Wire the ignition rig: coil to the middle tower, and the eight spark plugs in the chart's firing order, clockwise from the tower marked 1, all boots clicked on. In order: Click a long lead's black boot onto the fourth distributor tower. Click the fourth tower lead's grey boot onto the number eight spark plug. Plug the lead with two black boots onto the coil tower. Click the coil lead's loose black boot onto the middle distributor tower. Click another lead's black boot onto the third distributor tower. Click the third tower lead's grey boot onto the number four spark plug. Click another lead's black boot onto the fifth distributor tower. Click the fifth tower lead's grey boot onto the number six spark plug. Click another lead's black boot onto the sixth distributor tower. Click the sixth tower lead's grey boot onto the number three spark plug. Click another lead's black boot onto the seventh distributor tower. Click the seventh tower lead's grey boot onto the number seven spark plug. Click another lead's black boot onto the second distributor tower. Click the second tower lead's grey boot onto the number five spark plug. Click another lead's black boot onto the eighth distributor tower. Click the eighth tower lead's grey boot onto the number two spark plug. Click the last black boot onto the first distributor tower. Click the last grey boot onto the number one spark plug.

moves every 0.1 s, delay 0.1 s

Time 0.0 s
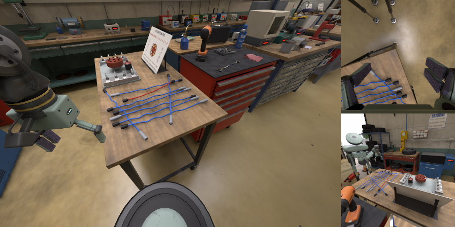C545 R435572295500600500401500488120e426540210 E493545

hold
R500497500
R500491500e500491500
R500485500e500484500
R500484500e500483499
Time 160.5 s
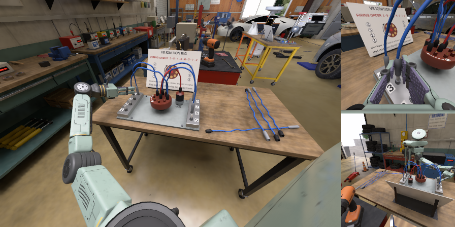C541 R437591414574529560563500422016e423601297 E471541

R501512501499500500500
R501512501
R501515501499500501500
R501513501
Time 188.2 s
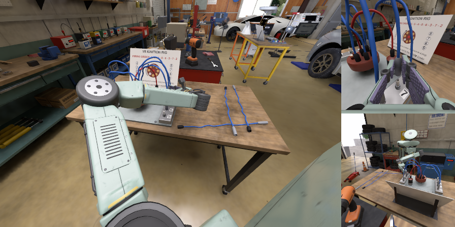C541 R498583401445524580583499556016e452543318 E471541

R500507500
R500509500
R500510500
R500510500
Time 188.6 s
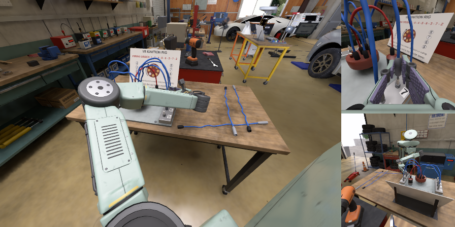C541 R498586401445524580583499556016e452545319 E471541

R500509500499501500500
R499510500
R499511501499500499500
R500512501
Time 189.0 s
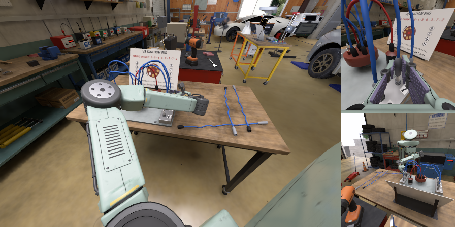C541 R498590401446525580583500556016e452547320 E471541

R500512501
R500513500
R500515501499500499500
R500513501
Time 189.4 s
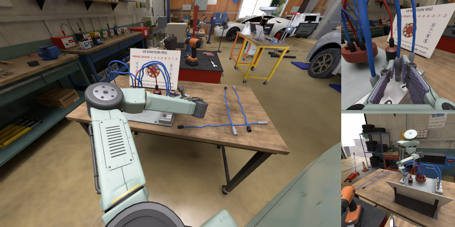C541 R498595401446525580583499556016e452550321 E471541

R500514501
R500511501
hold
R500506501
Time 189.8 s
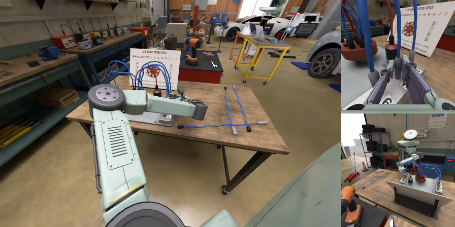C541 R498597401446524580583499556016e452551322 E471541

R500504500499501500500
R500501500
R501498500500500500500
hold
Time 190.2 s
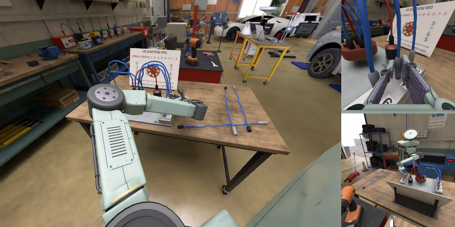C541 R498597401446524580583499556016e452551321 E471541

hold
R501498499500500500517
hold
R500499500
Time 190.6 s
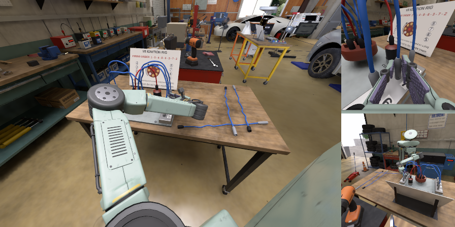C541 R499596401446524580583500556020e452551321 E471541

hold
hold
hold
R500500499
R501499498
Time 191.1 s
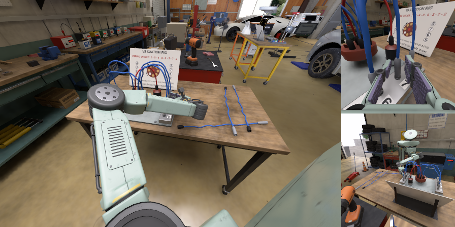C541 R499596401446524580583500556033e452551321 E471541

R503497495
R506491490
R511485485499501499500e503488497
R519481481496504497500
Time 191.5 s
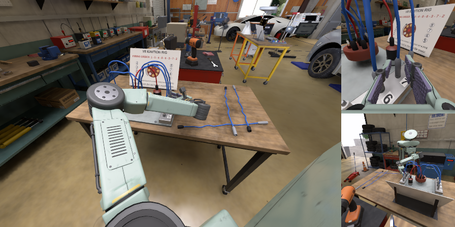C541 R501594398446524580583499556033e453550321 E471541

R528480478493507496500
R537484477488510493500
R546490477483512491500
R551497478480513491500
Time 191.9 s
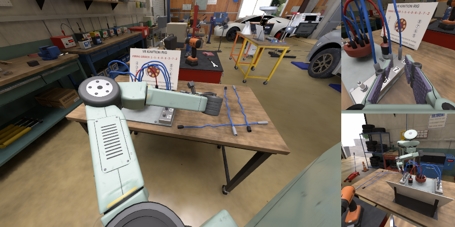C541 R515586388459540582589499545033e453544319 E471541

R555504479478514492500
R556509480477513493500
R556511480477513493500
R557512479476513494500
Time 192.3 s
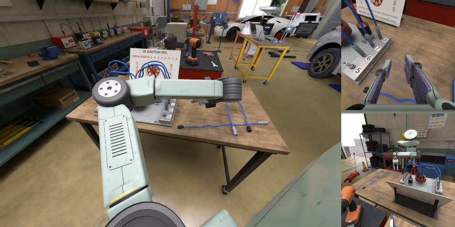C541 R539588379480569570596500527033e460546323 E471541

R557512479476513496500
R557511479476513497500
R556511478476513497500
R556510478476513498500
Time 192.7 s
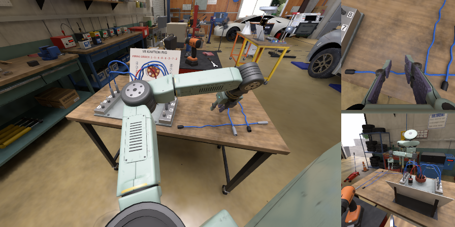C541 R564593369496591542600501507033e475552330 E471541

R554509479476513500500
R555509478476514501500e561506501
R553509479478513502500e564503495
R550507480479511503500e567505489
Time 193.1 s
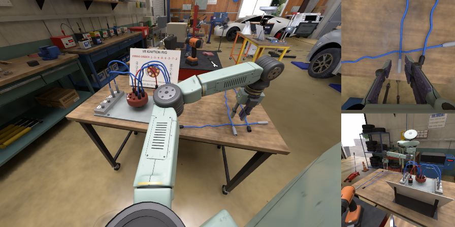C541 R592597359500600502599500484033e507557332 E471541

R541507484483509503500e561501485
R529505489488507502500e544498484
R517502493493504501500e530501489
R508501497497502501500
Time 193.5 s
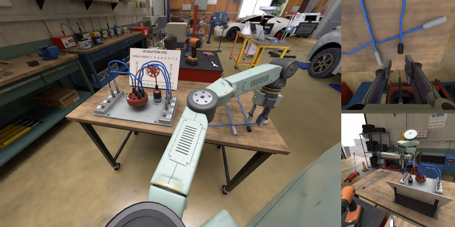C541 R605599353495598482597500474033e526557327 E471541

hold
hold
hold
hold
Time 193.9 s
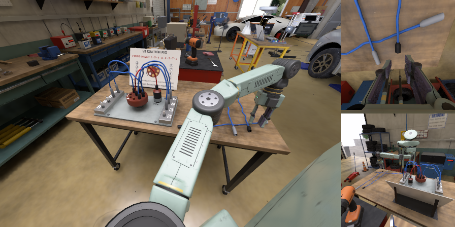C541 R606599353495598481596500473033e530558325 E471541

R502506505500499500500
R504512510
R506520515500499500500
R506526517
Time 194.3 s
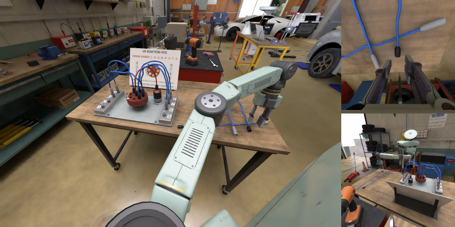C541 R607603356495598480596500474033e532559325 E471541

R505527512
R503523506
R500514502
R500508501
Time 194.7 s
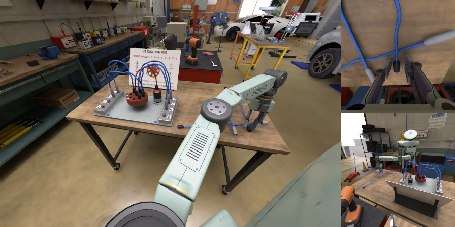C541 R609613360495598480597500474033e537564323 E471541

hold
R500501500
hold
hold
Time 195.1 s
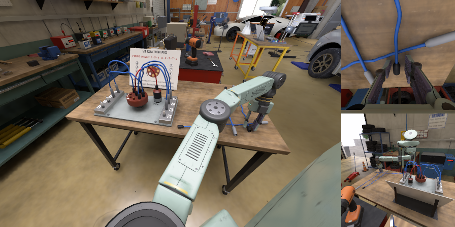C541 R609614360495598481597500474033e536565324 E471541

R500501500500499500467
hold
hold
hold
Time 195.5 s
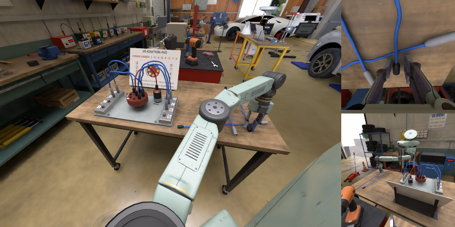C541 R609614360496598481597499475026e536565324 E471541

hold
hold
hold
hold
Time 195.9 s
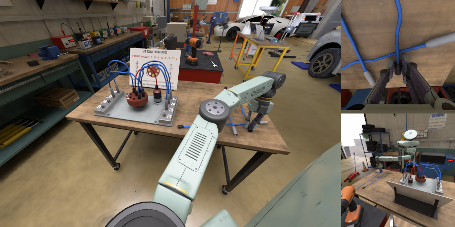C541 R609614361495598481597500475018e536565324 E471541

R500498500
R500493501
R501484503
R502475505
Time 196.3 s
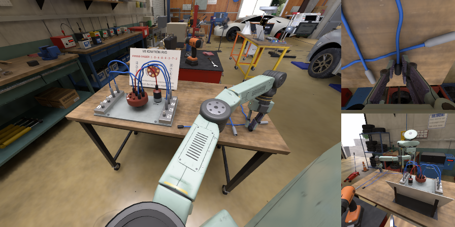C541 R609612361495598480597500475018e536565323 E471541

R502475505
R501482504
R501490503
R501496501
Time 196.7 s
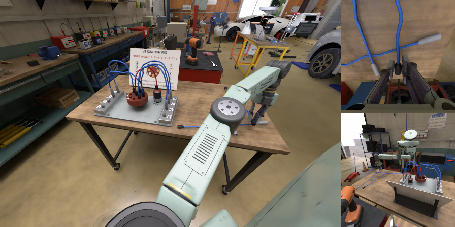C541 R609603363496598480597499475018e543560319 E471541

R500499500
hold
hold
hold
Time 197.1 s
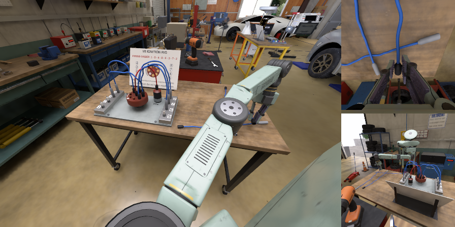C541 R609603363495598481597500475018e544560317 E471541

hold
R500494504503503499500
R499485510507505498500
R499473519512509497500
R498463526516513496500
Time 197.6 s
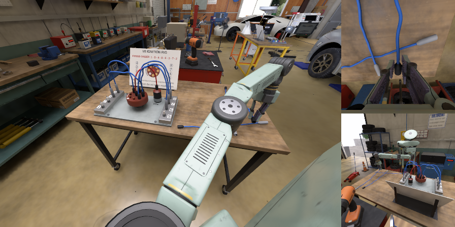C541 R609599365496599486596500471018e543558318 E471541

R497454530519515494500
R494450532519517492500
R489447529518517491500
R485446525517516491500
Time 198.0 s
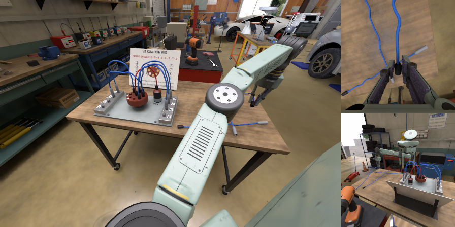C541 R607580377504599512587503451018e535547319 E471541

R480447518515514491500
R476448514514514491500e448486510
R471448510514513490500e447499514
R466448508514512489500e447505514
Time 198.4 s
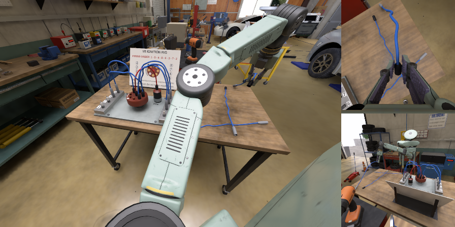C541 R599557386522592533574507433018e514537323 E471541

R462452506513512490500e445505508
R458455504512512490500e445504504
R455461501511511490500
R451466500512511489500
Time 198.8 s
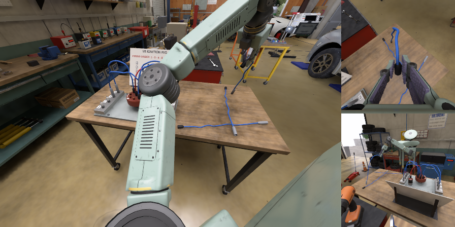C541 R582535388542579545562511422018e490539327 E471541

R446472498512511489500
R444480496511511490500
R442488495510510491500
R441496495509509492500
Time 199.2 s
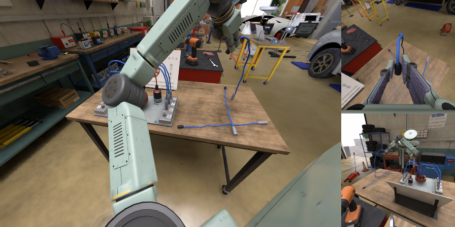C541 R559522387561561550551518416018e463546325 E471541

R441503494509508493500
R442508493508507493500
R442513494507507494500
R442517494506507495500
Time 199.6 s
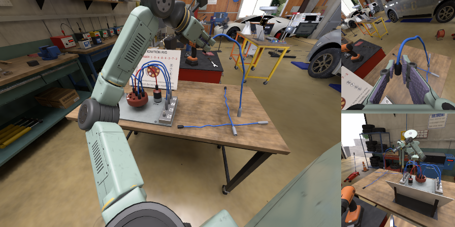C541 R533522384573546551543526414018e441563318 E471541

R443521494505506495500
R443523494505505495500
R443525495505504495500
R445526496504504496500e489541481
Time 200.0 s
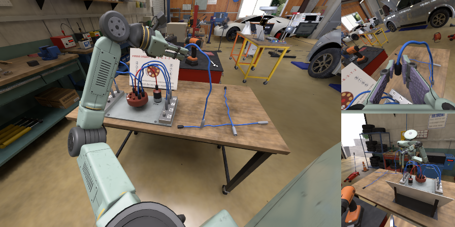C541 R507529380580535549538533414018e428583308 E471541

R446528498503504497500
R446530499502503497500
R446531501501502496500
R446530503500502496500
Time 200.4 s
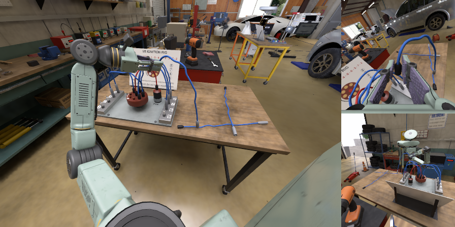C541 R482541378584527547537536414018e424600299 E471541

R446531507498501497500
R449530511496499497500
R450529517493497496500
R453529524491496496500
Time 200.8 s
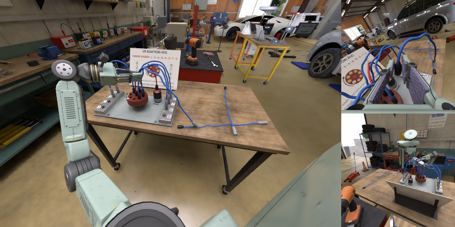C541 R458554381586522546538533413018e422607293 E471541

R459528532488495495500
R466525538486495494500
R476523539486495494500
R485523536488496495500
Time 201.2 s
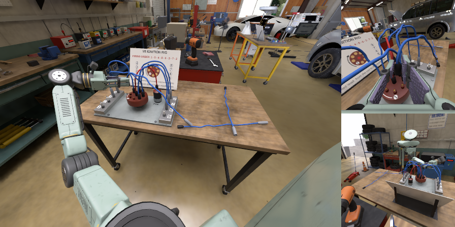C541 R439566394586523547544514412018e422600297 E471541

R493523527492497496500
R498521516495498498500
R500516508
R501509503499499500500
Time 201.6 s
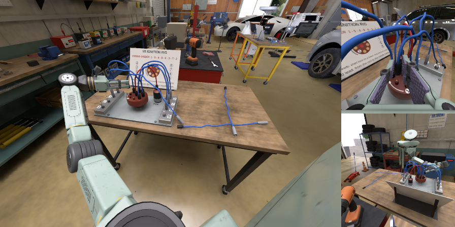C541 R435576405585523547548500412018e425593303 E471541

R501505501
hold
hold
hold
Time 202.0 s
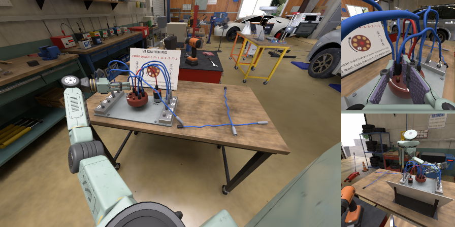C541 R435579406585523547549499413018e426595303 E471541

hold
hold
R500503500500500499500
R500507500500500498500
R499509500500500497500
